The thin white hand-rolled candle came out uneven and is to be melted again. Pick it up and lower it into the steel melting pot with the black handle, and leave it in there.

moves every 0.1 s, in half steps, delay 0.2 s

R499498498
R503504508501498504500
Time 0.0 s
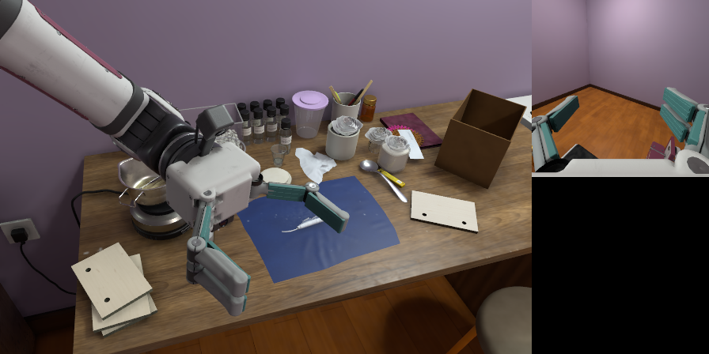C540 R513570311569508428429491430120e429500312

R508516524503494510492
R512530544505490516500
R517540561506486524494
R521550572506482528500
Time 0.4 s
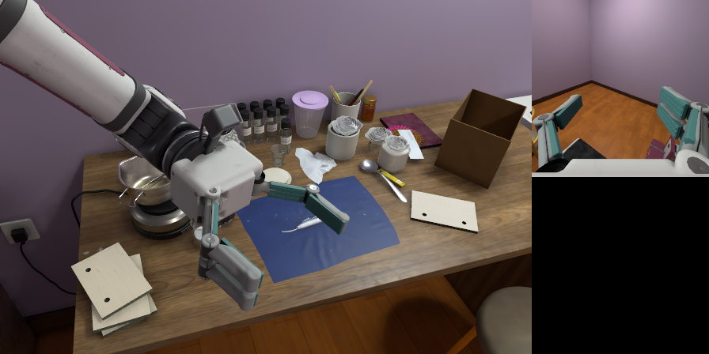C540 R515574317571514431433487427112e430501314

R521554580506480531494
R521556582507480532500
R523556581509480534494
R524556583510480533500
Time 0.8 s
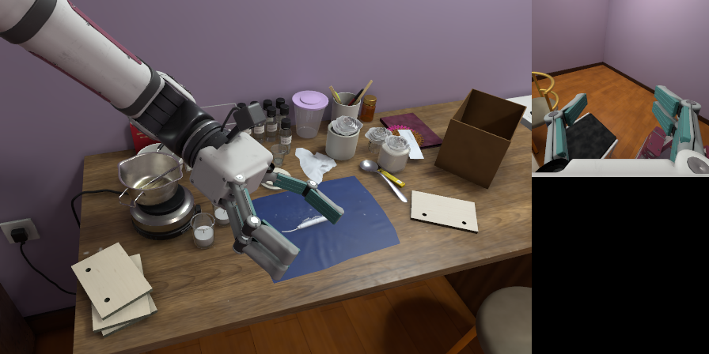C540 R519586334575533442447477418101e433504321

R521556582509480531494
R520556581507480532500
R523556581507480532494
R523554581509480531500e543524522
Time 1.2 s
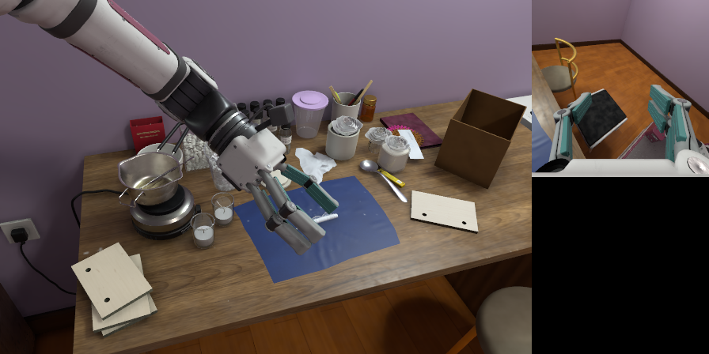C540 R524600353571555455466471410089e439507328

R520554581509480531494
R520556581509480534500
R521556582509480534495
R521554580509480531500
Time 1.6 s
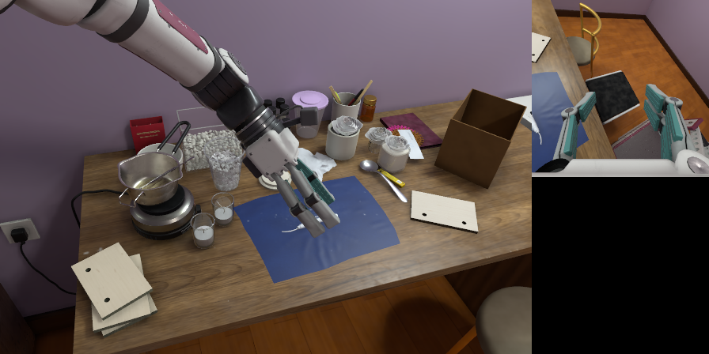C540 R529613371561573469487471405077e450514334

R519556579509480531497
R519558576509480534500
R517556571507480532500
R516556566509480531500
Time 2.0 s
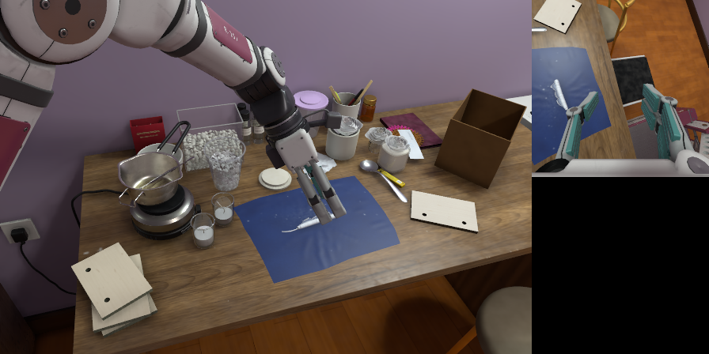C540 R533626390544588481508476403070e463525339

R513556566509482531495
R515558565507482532500
R515558565509480531500
R515554562509480531500
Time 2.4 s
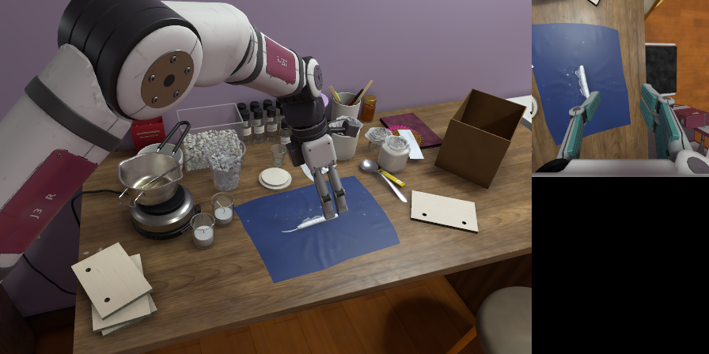C540 R536637403527596490524484404065e475536342

R511548557506484528497
R509538544506488521500
R505522529505492514500
R504508515503494508500
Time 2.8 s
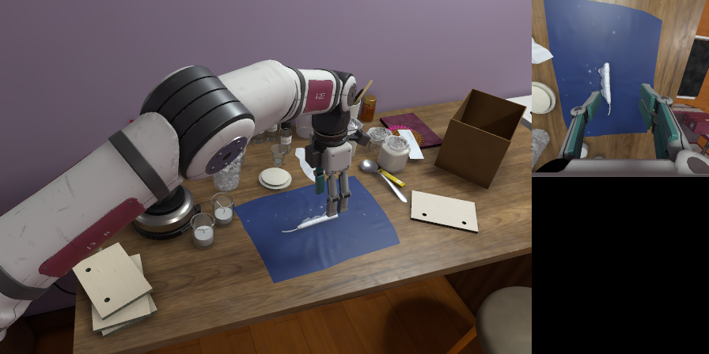C540 R540650417504600498539496408061e487564350

R501504507502496503500
R498500501501500502500
R499498498501500502500
hold
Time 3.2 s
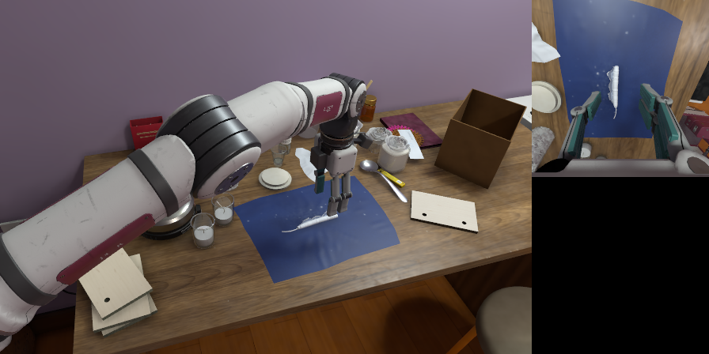C540 R540652420500600500542500409062e488570352

hold
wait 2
R499494498
R498492497
R498492497
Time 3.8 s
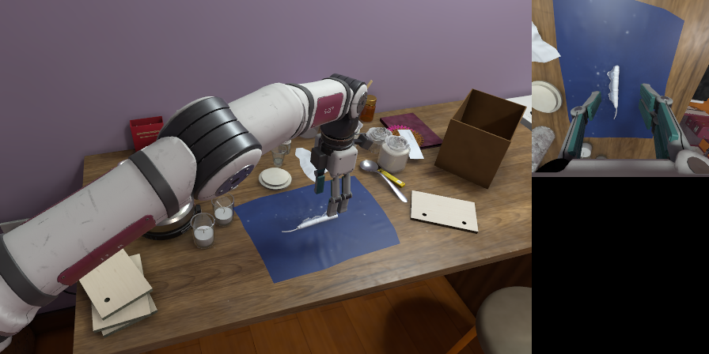C540 R541652420500600500542500409062e488570352

hold
hold
R501510502500502500489
R502526506500502500471
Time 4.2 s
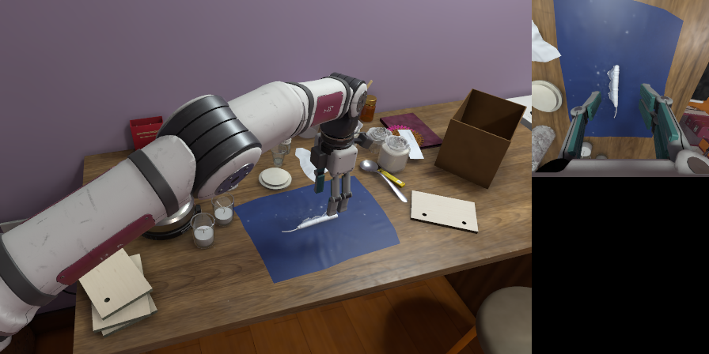C540 R540652420500600500542500409061e488570351

R503540510500502500500
R504544512500504500482
R503542510
R502534506502502499497
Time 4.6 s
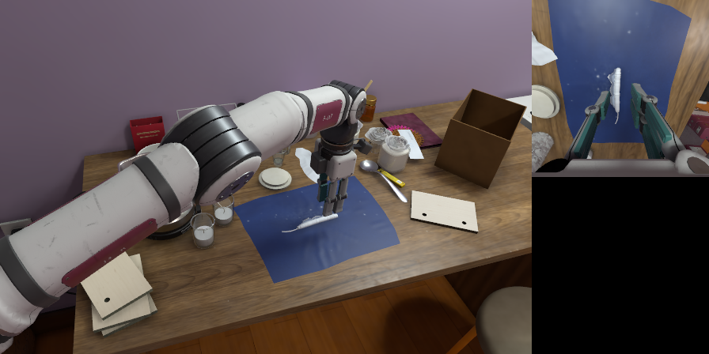C540 R541659421500600500540500409029e488579355

R501524502
R499518498
R499508498
R500500497
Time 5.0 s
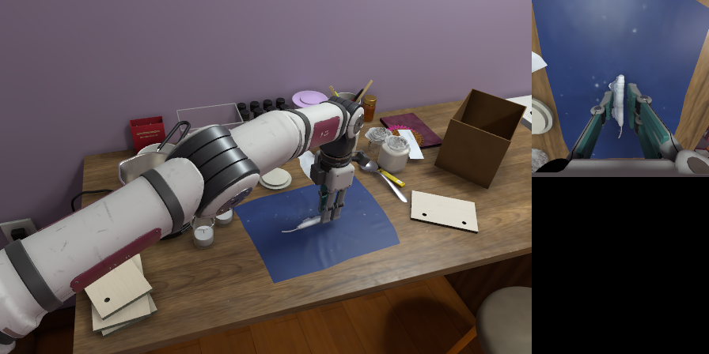C540 R542667423500600500539500408022e488584357

hold
hold
hold
R499500498500500500493
R499504498
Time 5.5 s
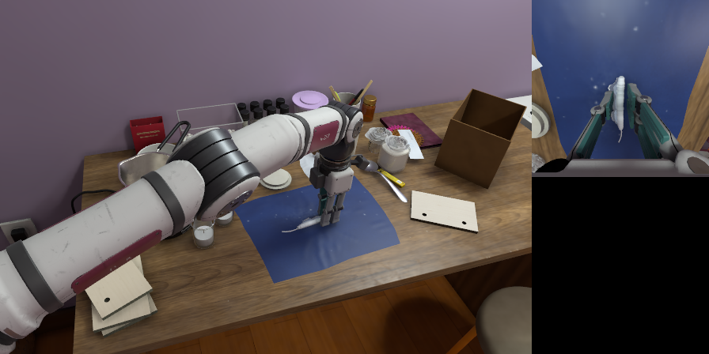C540 R542668423500600500539500408021e488584357

hold
hold
R499496498500500500492
R499496498
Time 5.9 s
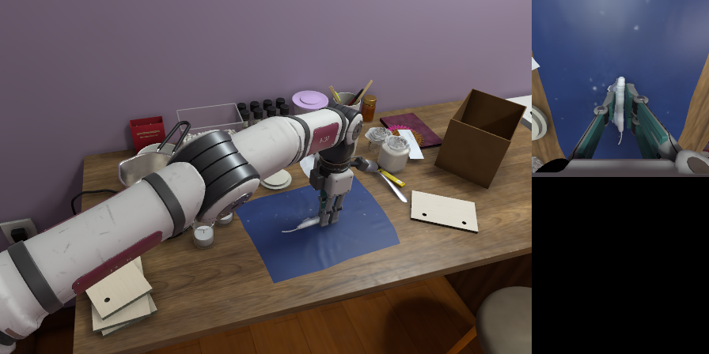C540 R542669423500600500539500408015e488585357

hold
hold
R499496498500500500497
hold
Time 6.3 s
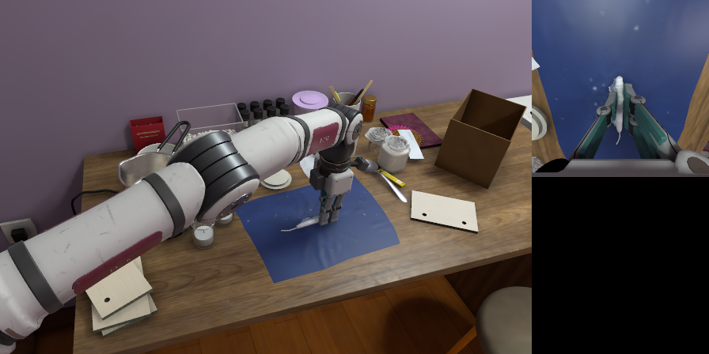C540 R542669423500600500539500408008e488585357

hold
R499476498
R498456497500500497500
R488444494504500492500
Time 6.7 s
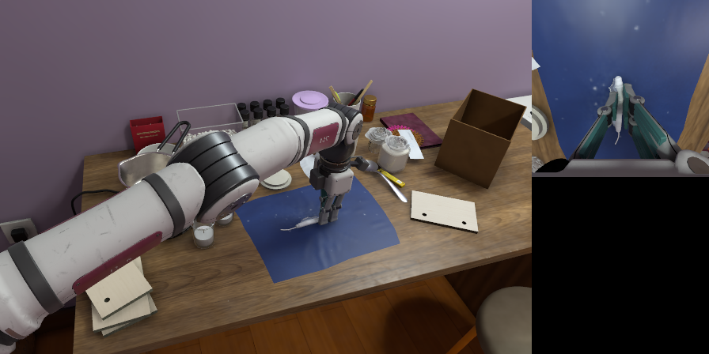C540 R542668423500600500539500408007e488585357

R478442492506500485500e501392459
R469442489510500480500
R459444489512500476500
R452444484512500470500
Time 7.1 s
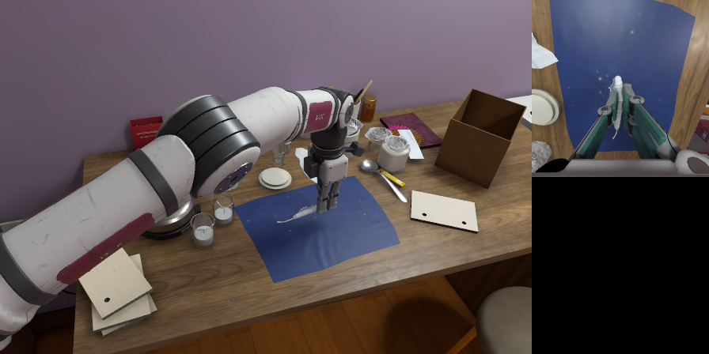C540 R538656422510599504539500408006e487564350

R449444484513500467500
R446444483514500469500
R444444483514500469500
R438442482514500469500
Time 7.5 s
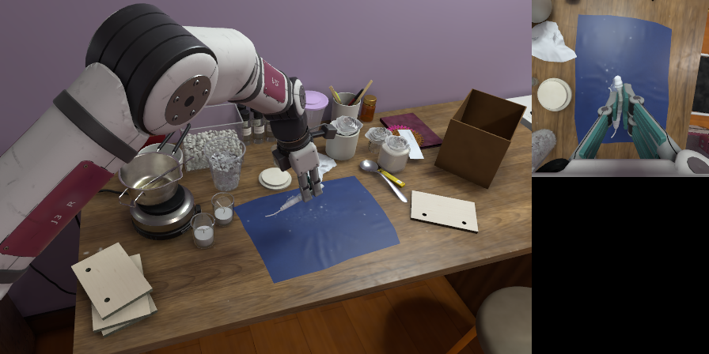C540 R528646420531594513539500408006e477543346

R427442481512500473500
R418444475508502478500
R411450473506502485507
R409456474504502492500
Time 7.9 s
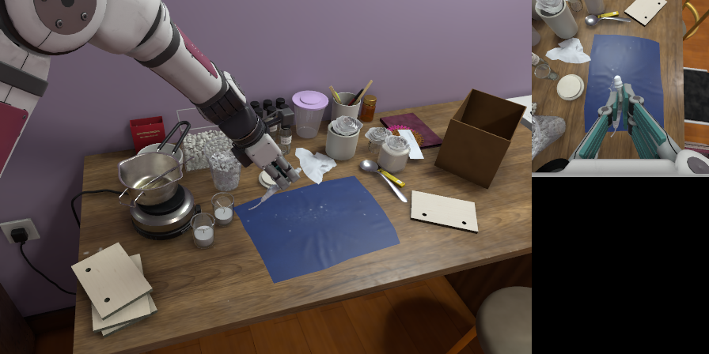C540 R511633415552583522539500408006e447520347

R406458474501500494500
R405460472501500494500
R406462474502502493500
R405460475
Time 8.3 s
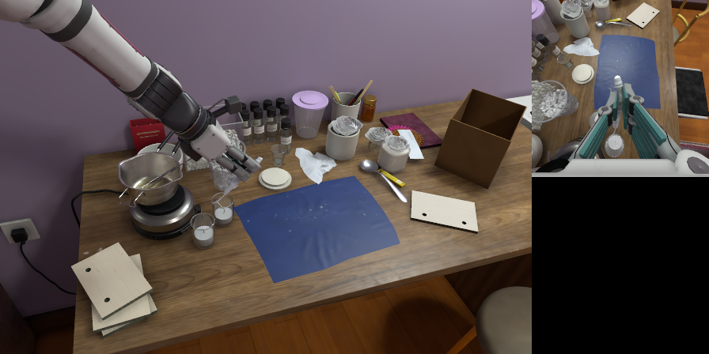C540 R491624410556579524540500408006e430511340

R408460476502502496500
R410460476501500494500
R416464477501500494500
R428470480502502496500
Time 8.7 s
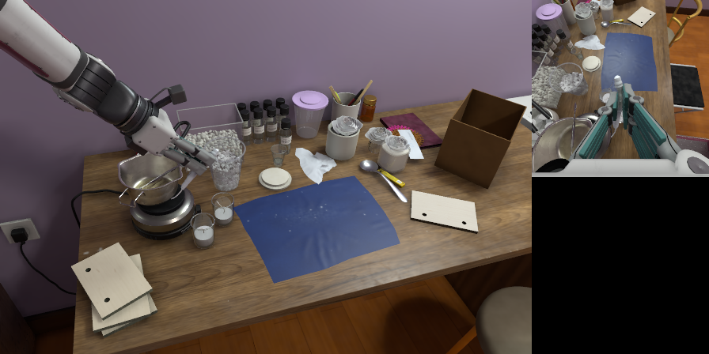C540 R470616405560576526540500408006e420505329

R452478487
R470484491499500498500
R485490497
R494494499
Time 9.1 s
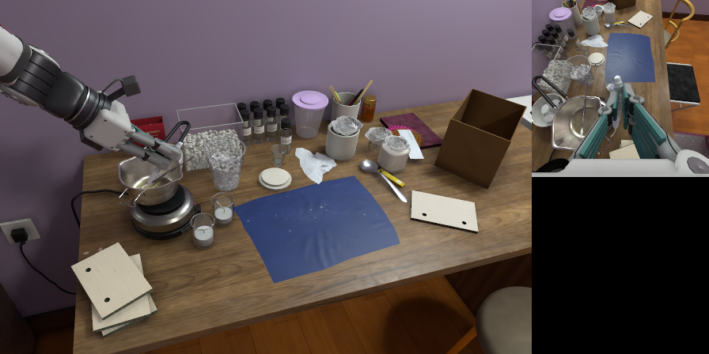C540 R458611402561574526539500408006e416502323

hold
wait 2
R500496497
R498498504
R490502520502502499500
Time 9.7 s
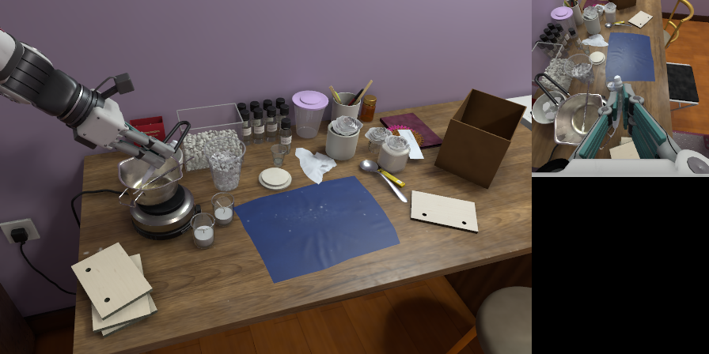C540 R458610402562574526539500408006e415502323

R484508541502506499500
R476514564500508497500
R469520580502508496500
R467530584502508496500
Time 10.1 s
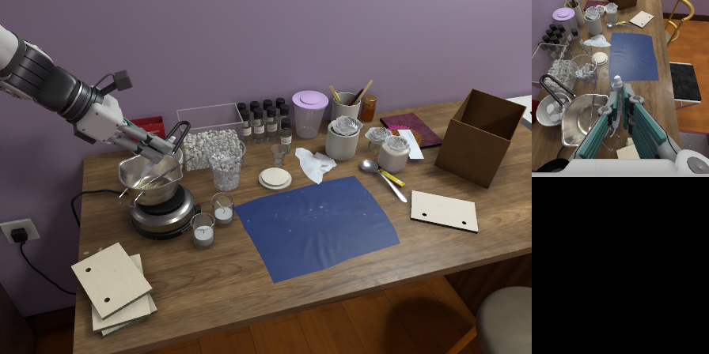C540 R454613411563574524536500407006e415506333

R469540575503506498500
R480558543
R488568514502500499500
R496560501
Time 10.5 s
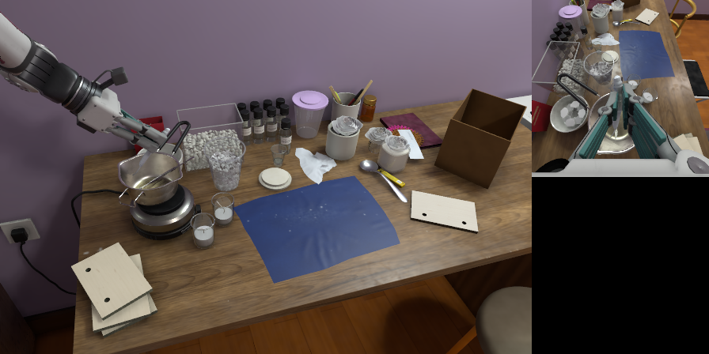C540 R448623426566572521531500405006e411516350

R496546498
R498534497
R499526496
R499512496
